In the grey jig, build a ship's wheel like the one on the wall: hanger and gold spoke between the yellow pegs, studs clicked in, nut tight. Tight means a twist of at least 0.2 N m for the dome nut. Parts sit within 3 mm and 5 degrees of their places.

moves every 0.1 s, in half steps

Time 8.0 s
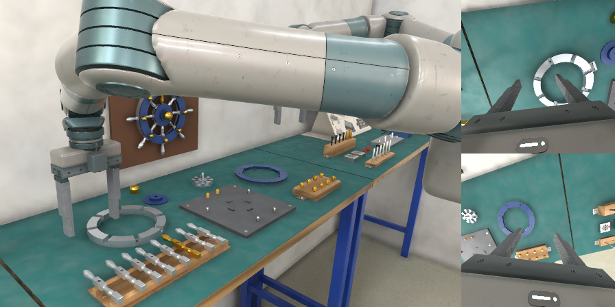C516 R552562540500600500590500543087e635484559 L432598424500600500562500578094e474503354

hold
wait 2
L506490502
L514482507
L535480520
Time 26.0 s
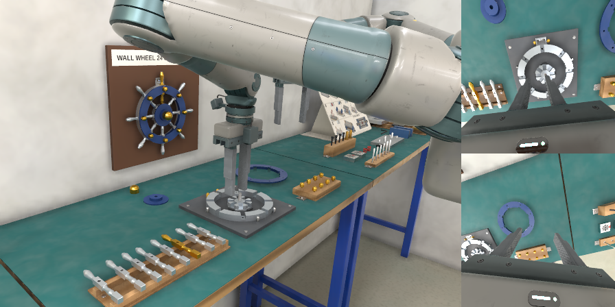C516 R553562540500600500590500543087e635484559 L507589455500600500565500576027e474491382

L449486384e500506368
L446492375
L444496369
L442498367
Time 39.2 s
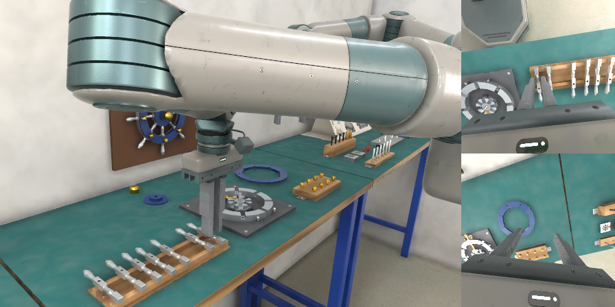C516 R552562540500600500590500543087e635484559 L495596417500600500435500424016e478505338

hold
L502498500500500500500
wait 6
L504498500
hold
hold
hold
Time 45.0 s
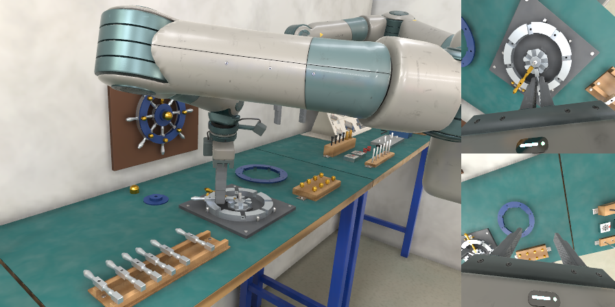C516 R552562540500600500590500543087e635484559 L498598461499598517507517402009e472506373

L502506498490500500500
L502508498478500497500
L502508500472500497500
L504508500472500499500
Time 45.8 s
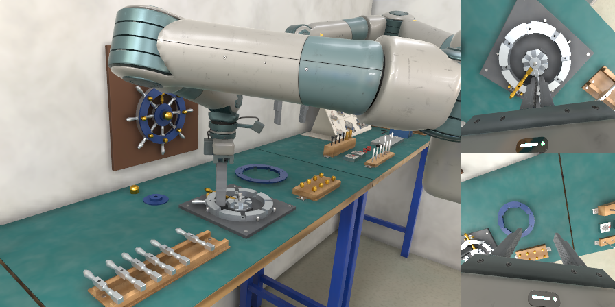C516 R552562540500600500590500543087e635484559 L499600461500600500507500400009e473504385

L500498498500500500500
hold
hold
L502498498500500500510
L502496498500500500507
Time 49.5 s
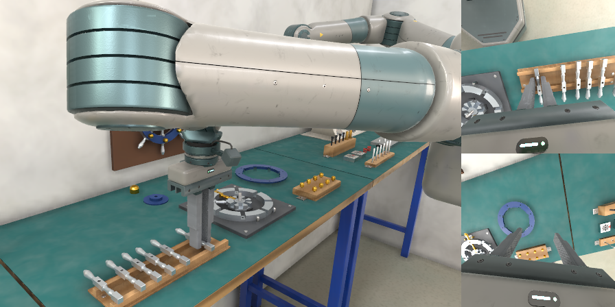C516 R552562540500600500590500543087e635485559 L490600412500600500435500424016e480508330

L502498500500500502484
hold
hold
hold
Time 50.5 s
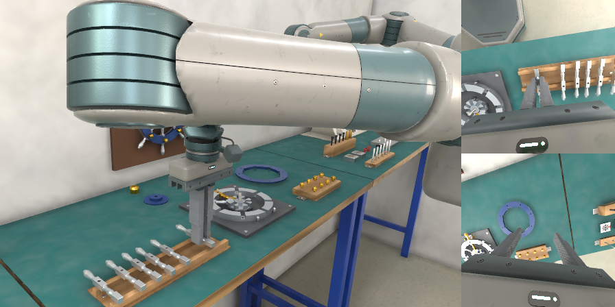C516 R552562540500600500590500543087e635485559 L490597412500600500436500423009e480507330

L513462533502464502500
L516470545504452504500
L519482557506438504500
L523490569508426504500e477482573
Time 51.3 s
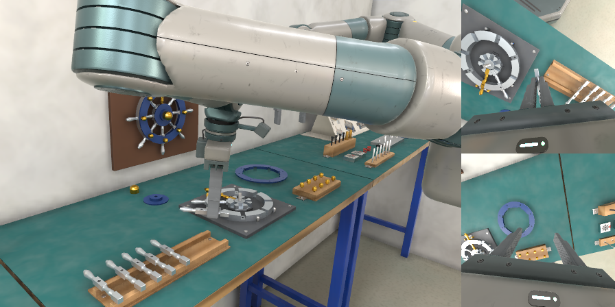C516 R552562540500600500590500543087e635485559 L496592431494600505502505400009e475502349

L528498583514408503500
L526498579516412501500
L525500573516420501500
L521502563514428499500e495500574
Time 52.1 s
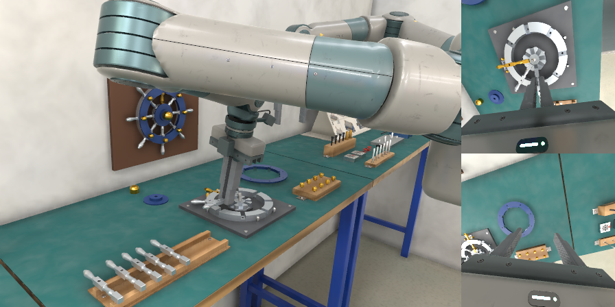C516 R552562540500600500590500543087e635485559 L502594451487599511571517432009e472504372

L504516508502490500500
hold
hold
hold
L502498498
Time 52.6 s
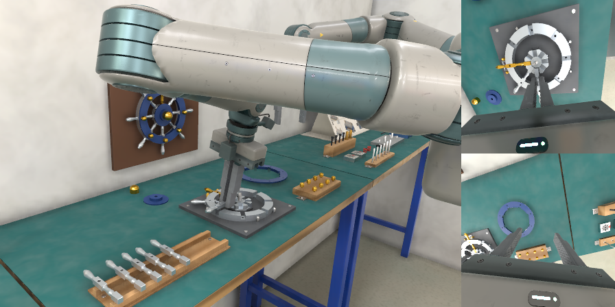C516 R552562540500600500590500543087e635485559 L503596452487599511574517435009e472505374

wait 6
L500504500
L502508500
L502508498
L504506496
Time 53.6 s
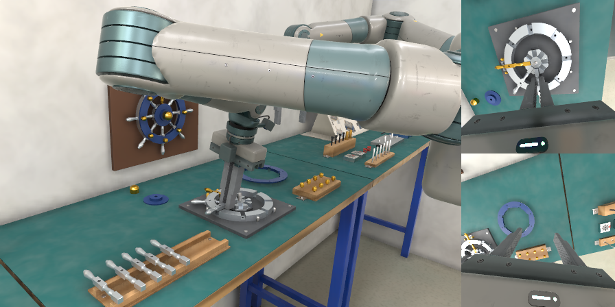C516 R552562540500600500590500543087e635485559 L503597452487599511574517435009e472506374

L504504496
L504504496
L502506498492500492500
L502506500487500483500
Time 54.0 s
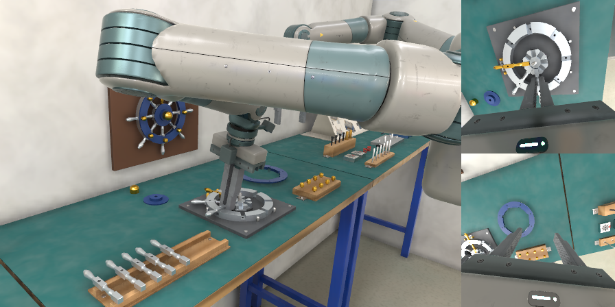C516 R552562540500600500590500543087e635485559 L503598452488599511574516435009e472506374

L502508500481500479500
L502508502483500479500
L502504502489500485500
hold
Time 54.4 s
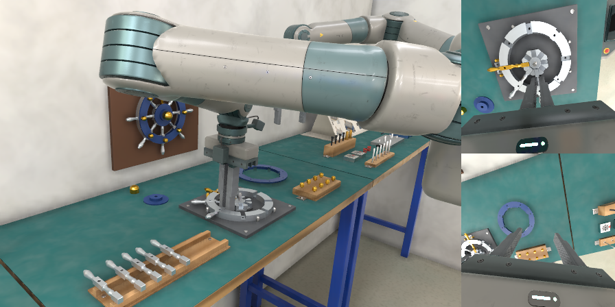C516 R552562540500600500590500543087e635485559 L503600452499600501575501434009e472507377

hold
hold
hold
L500498498500500500510
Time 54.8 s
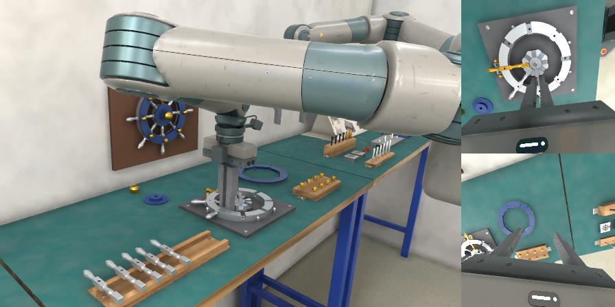C516 R552562540500600500590500543087e635485559 L503600452500600500576500434010e472507377

L500496498500500500507
L502486498
L502472498500502502500
L498456490500508502500
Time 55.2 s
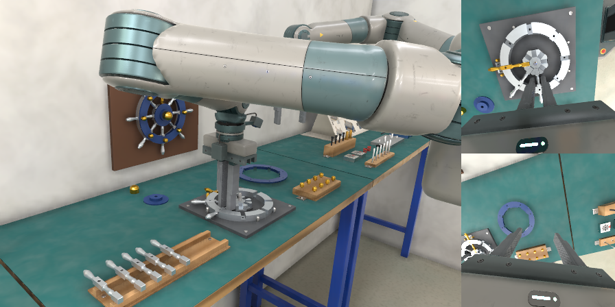C516 R552562540500600500590500543087e635485559 L503597452500600500575500434016e472506377

L493448480500518500500
L486452461500530500500
L479462445500544500500e505478438
L471478427500560500500
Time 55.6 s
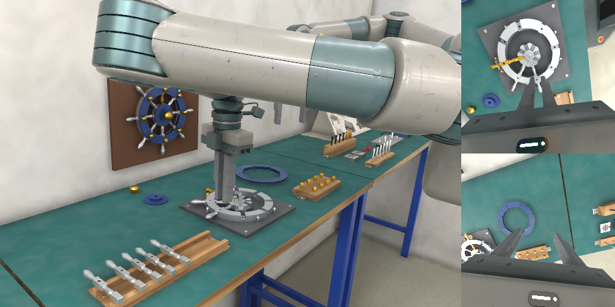C516 R552562540500600500590500543087e635485559 L500591446500600500562500422016e472503370

L466488412500572500500
L459494400498582500500
L455496392498590500500
L453498388498594500500
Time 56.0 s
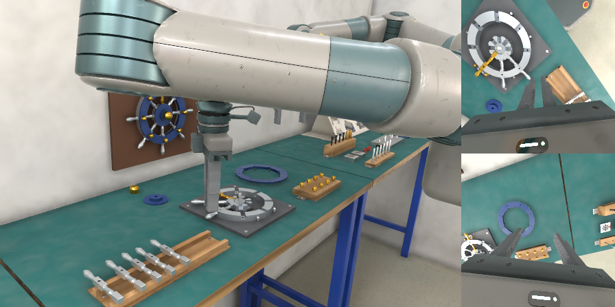C516 R552562540500600500590500543087e635485559 L493590430500600500522500402016e474503352

L453498386500596500500
L455498386500594500500e540522380
L455498390500592500500e545518384
L461502400500584502500
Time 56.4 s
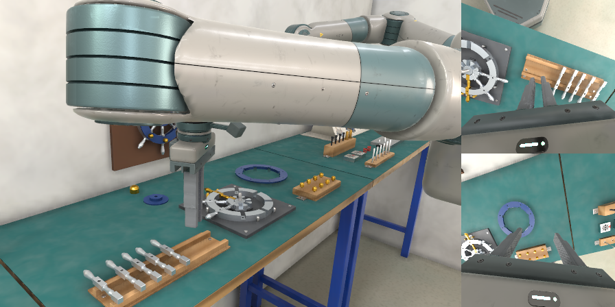C516 R552562540500600500590500543087e635485559 L485590412500600500470500405016e480507331

L464506412500576502500
L471512429498562502500
L477520441498550500500
L486526461498534500500
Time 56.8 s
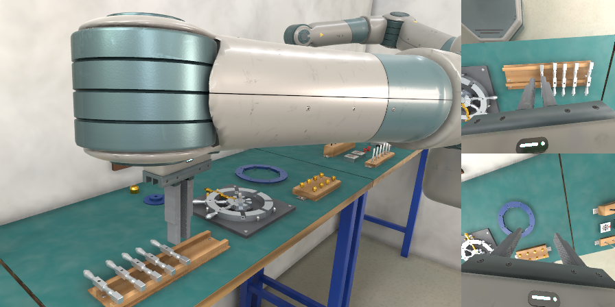C516 R552562540500600500590500543087e635485559 L480592401500600500440500420016e486511318

L493528476500520500500
L498520490
hold
hold
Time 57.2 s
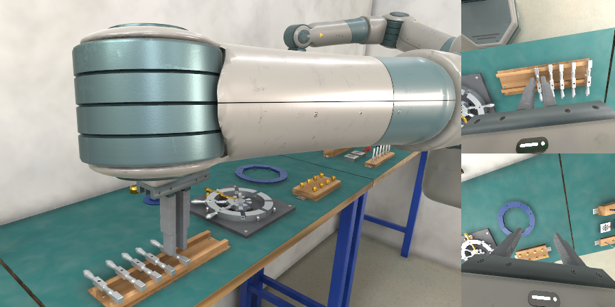C516 R552562540500600500590500543087e635485559 L479595399500600500435500424016e488513315

hold
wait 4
Re494494502 L502506500e494488510
L502514500
L502522500
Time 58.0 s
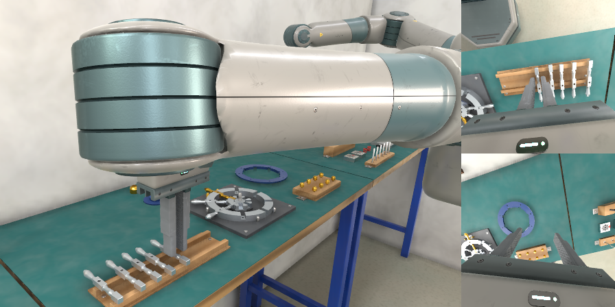C516 R552562540500600500590500543087e635485559 L479596399500600500435500424016e487512316

L502522500
L502516500
L502506500
hold
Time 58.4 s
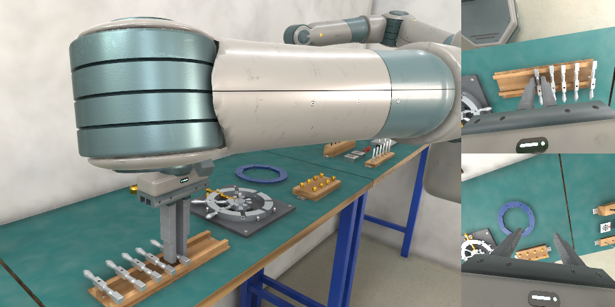C516 R552562540500600500590500543087e635484559 L479600399500600500435500424016e487512316

L502498500498500500484
hold
L502498500
hold
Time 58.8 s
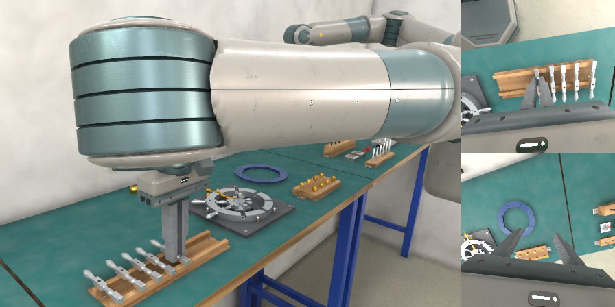C516 R552562540500600500590500543087e635484559 L479600399500600499435500424009e487512317

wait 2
L502484500
L504470502500498502500
L508454508500490502500
L515448517500476502500
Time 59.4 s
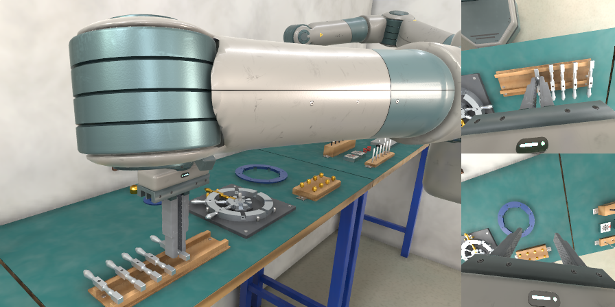C516 R552562540500600500590500543087e635484559 L479596399500600499436499423009e487511317

L523454531500460504500
L530466541500444504500
L535480556502430506500e469478559
L543490564502416506500e463476574
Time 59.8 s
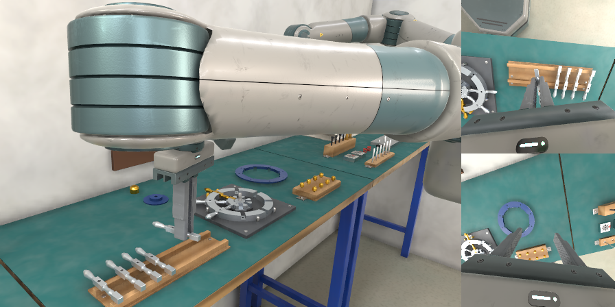C516 R552562540500600500590500543087e635484559 L483591405498600499459498409009e484509322

L547494570504408508500e462478584
L551496574506402508500e462480594
L551498576506398508500
L553496577508396508500
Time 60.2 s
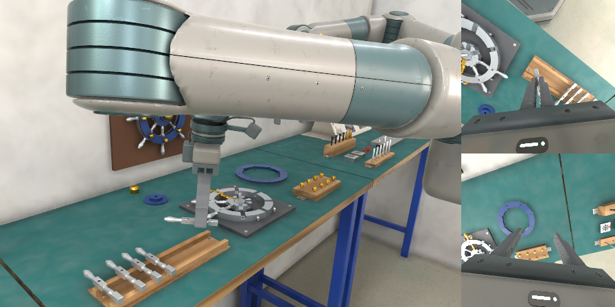C516 R552562540500600500590500543087e635485559 L490590417493600499511500401009e478505336

L553498577508396508500
L553498577510398508500
L553498575510398508500e477490617
L551498576512398509500e482490621
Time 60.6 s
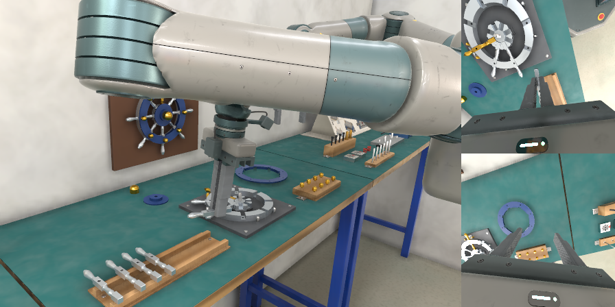C516 R552562540500600500590500543087e635484559 L499590429489599499563506422009e474504354

L551498574514398509500
L549498574514400509500
L547500568514408507500
L541504562512416507500
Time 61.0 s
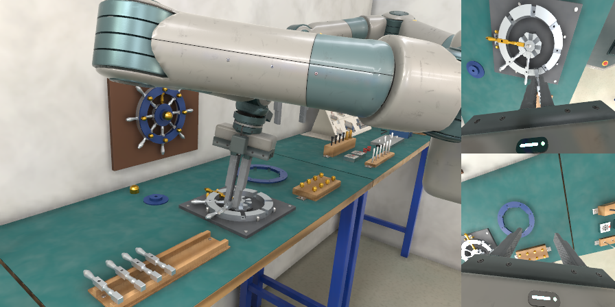C516 R552562540500600500590500543087e635484559 L506590441485599499594514467009e472503372

L536512550512430505500
L528520541510444504500
L519528527508462504500e504518550
L511532515504478502500
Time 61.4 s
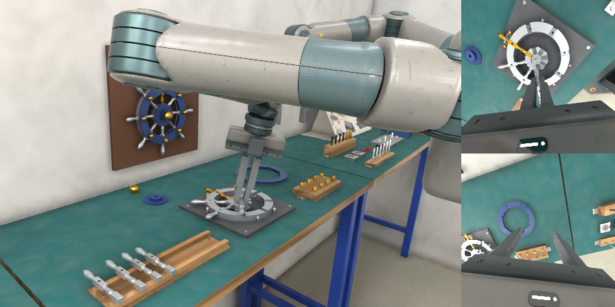C516 R552562540500600500590500543087e635484559 L511593448483599498599517502009e472506384

L508524506
L504512500502496500500
hold
hold
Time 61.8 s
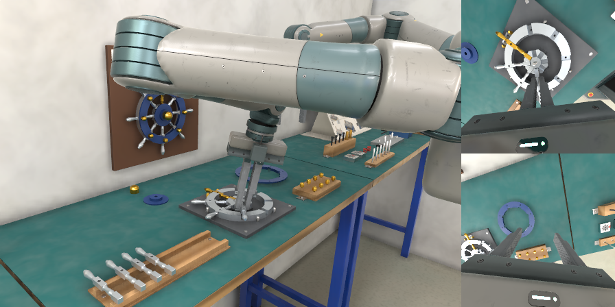C516 R552562540500600500590500543087e635484559 L512596449483599499598517506009e472507386

hold
hold
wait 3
L502502500500498500500
L500508500
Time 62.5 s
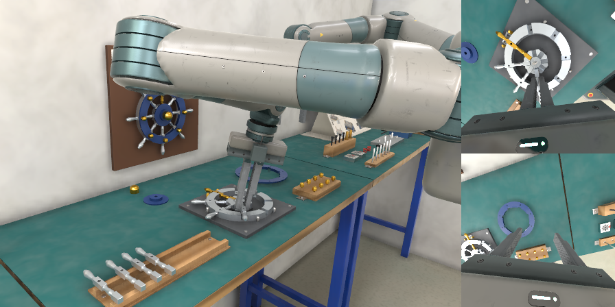C516 R552562540500600500590500543087e635484559 L512597449483599499598517507009e472507386

L502508500
L504506500
L504504500
L504504500
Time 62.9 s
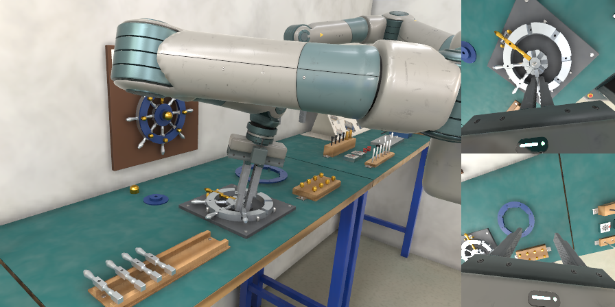C516 R552562540500600500590500543087e635484559 L512598449483598499598517507009e472508387

L502506500500500490500
L502506500501500480500
L502508500503498472500
L502508498503498472500
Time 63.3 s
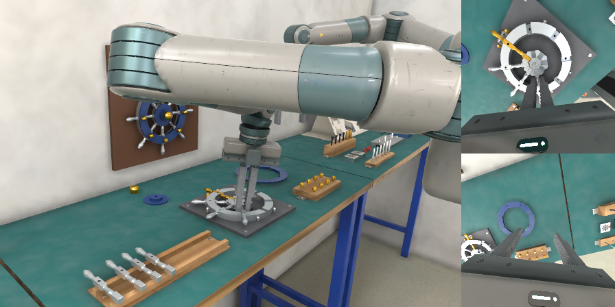C516 R552562540500600500590500543087e635484559 L512599450493600499599507508009e472510383

L500506498
L500502498502500490500
hold
hold
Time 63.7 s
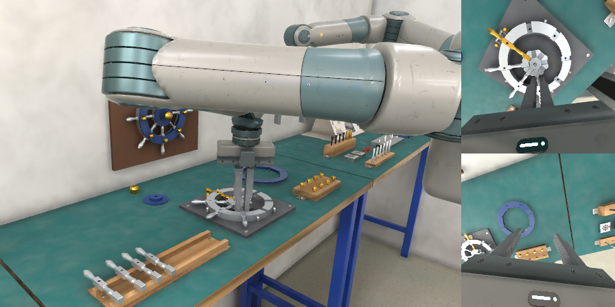C516 R553562540500600500590500543087e635484559 L512600449500600500600500508009e471512378

hold
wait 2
L502498500500500500510
L502496500500500500507
L502486500
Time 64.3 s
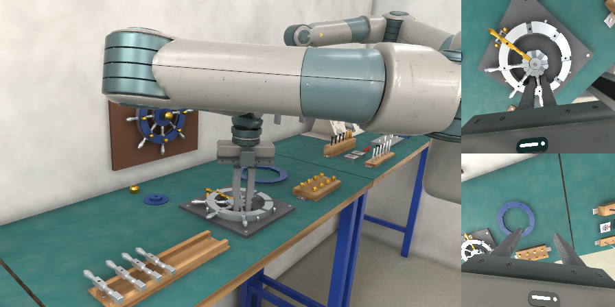C516 R552562540500600500590500543087e635484559 L512600450500600500600500508016e472512378

L500472498500502500500
L498456492500508500500
L493444486500516500500
L487446473500528500500
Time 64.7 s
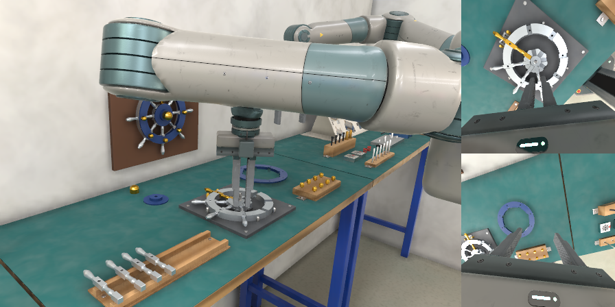C516 R552562540500600500590500543087e635484559 L511593448500600500600500503016e472509376

L478456463500542500500
L470472449500558500500e505482438
L463484438498570500500
L457492428498582500500
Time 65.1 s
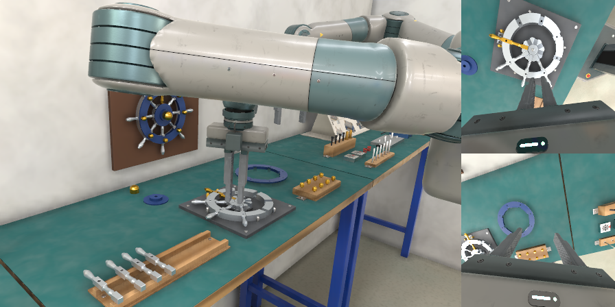C516 R552562540500600500590500543087e635484559 L506589440500600500596500471016e472505366

L452496422500588500500
L450498418500594500500
L448498415500596500500
L448498415500596502500e525504399
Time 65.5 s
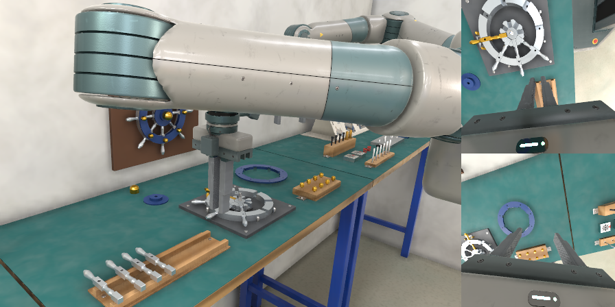C516 R552562540500600500590500543087e635485559 L497589427500600500569500428016e474507349

L448498415500598502500e530506405
L450498418500598500500e532506405
L450498416498598500500
L450496418500596500500
